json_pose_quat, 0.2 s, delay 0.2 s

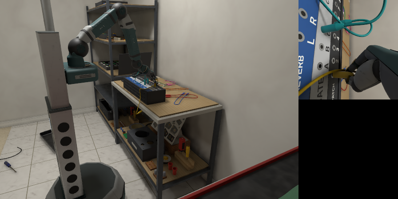R 617 16 921, 41 -42 -81, 78 63 7, 0, tips 7 48 119, 17 50 123, 6 46 62. Base. Camera -189 -1231 1339, 48 81 -35, 86 -51 0
{"arm": {"position": [0.617, 0.016, 0.921], "rotation": [0.289, 0.420, 0.854, -0.102], "gripper": 0.000, "thumb": [0.007, 0.048, 0.119], "index": [0.017, 0.050, 0.123], "middle": [0.006, 0.046, 0.062]}, "base": [0.000, 0.000, 0.000]}

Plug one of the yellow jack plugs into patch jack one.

{"arm": {"position": [0.611, 0.016, 0.905], "rotation": [0.281, 0.417, 0.857, -0.109], "thumb": [0.020, 0.078, 0.100], "index": [0.025, 0.014, 0.098], "middle": [0.006, 0.045, 0.063]}, "base": [0.000, 0.000, 0.001]}
